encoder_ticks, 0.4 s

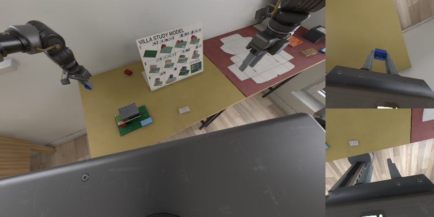R joints 148 59 -131 128 -82 28 -43, 383 -407 314, 0 1 -100, 24 -97 -1, 42. L joints 99 29 -122 73 -65 15 -71, 618 325 98, 1 1 -100, 43 90 1, 31. Torso joints 746. Camera 113 -14 622, 45 -10 -89, -21 -98 0
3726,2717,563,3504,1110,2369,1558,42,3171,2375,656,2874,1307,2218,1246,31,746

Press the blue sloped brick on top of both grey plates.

3727,2717,563,3504,1110,2369,1558,42,3243,2374,654,3069,1308,2197,1052,16,746
